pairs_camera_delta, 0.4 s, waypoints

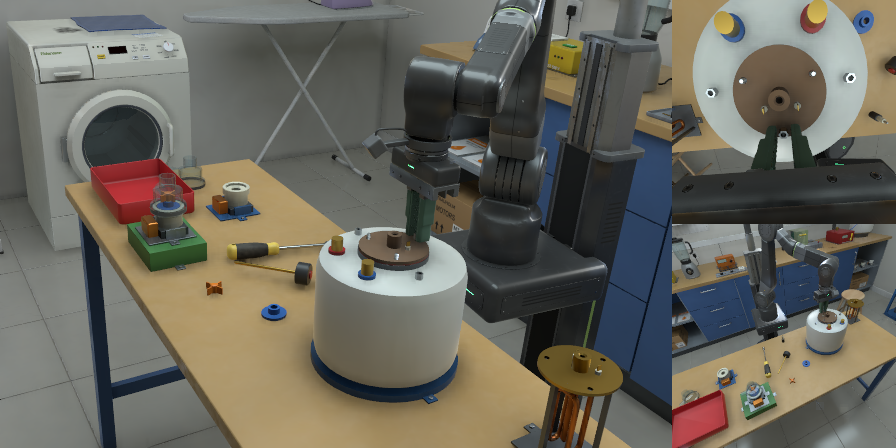R 125 10 1154, -5 91 42, -50 -38 78, 16. Camera 698, 5 -91 -42

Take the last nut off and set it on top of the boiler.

position x=+0 y=+1 z=+0 rotation rx=-2.6 ry=+46.8 rz=+21.5
